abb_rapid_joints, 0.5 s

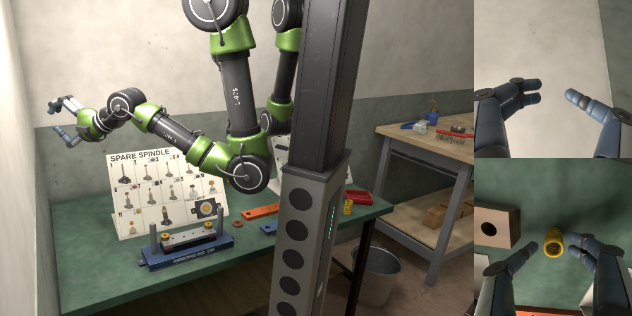R joints 39 4 75 36 -96 64, 403 -402 834, 0 0 -100, -26 -97 0, 46, tips 0 -32 146, 12 31 146, -12 31 147. L joints 18 -20 139 1 -66 -1, 512 355 1235, 96 29 4, 4 2 -100, 32, tips 0 25 129, 12 -24 131, -12 -24 131. Torso joints 790. Base. Camera -348 861 1489, 46 -81 -37, -86 -51 4
T_ROB_R: MoveAbsJ [39.3,3.9,75.2,36.1,-96.3,64.1], vmax, fine, tool0;
T_ROB_R: g_MoveTo 45.7;
T_ROB_R: Set_thumb [0.0,-32.0,145.7];
T_ROB_R: Set_index [11.5,31.0,146.5];
T_ROB_R: Set_middle [-11.5,30.7,146.7];
T_ROB_L: MoveAbsJ [17.8,-20.3,138.7,0.6,-66.0,-0.9], vmax, fine, tool0;
T_ROB_L: g_MoveTo 31.8;
T_ROB_L: Set_thumb [0.0,25.1,129.4];
T_ROB_L: Set_index [11.5,-23.8,130.6];
T_ROB_L: Set_middle [-11.5,-23.9,130.9];
Set_torso [789.9];
Set_base [0.0,0.0,0.0];

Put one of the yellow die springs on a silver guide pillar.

T_ROB_R: MoveAbsJ [39.3,3.9,74.6,36.1,-95.9,63.8], vmax, fine, tool0;
T_ROB_R: g_MoveTo 36.4;
T_ROB_R: Set_thumb [0.0,-27.0,145.7];
T_ROB_R: Set_index [11.5,26.0,146.4];
T_ROB_R: Set_middle [-11.5,25.7,146.7];
T_ROB_L: g_MoveTo 31.9;
T_ROB_L: Set_thumb [0.0,24.7,129.2];
T_ROB_L: Set_index [11.5,-23.6,130.5];
T_ROB_L: Set_middle [-11.5,-24.2,130.8];
